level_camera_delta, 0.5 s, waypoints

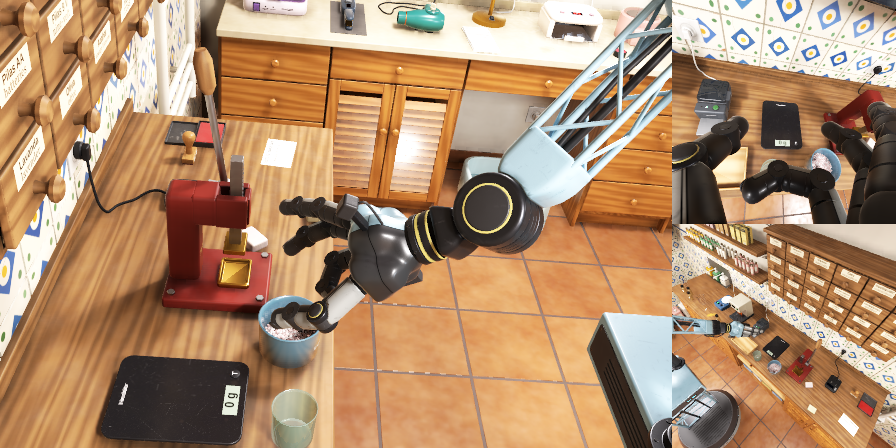R 6 610 678, -79 59 18, 7 -20 98, 88, tips 0 -55 176, 30 103 172, 0 57 178, -30 -25 119. Camera 980, 6 60 80, 99 -10 0

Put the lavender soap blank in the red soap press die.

R497553693480494475501t500500500i500500500m500500500r500500500
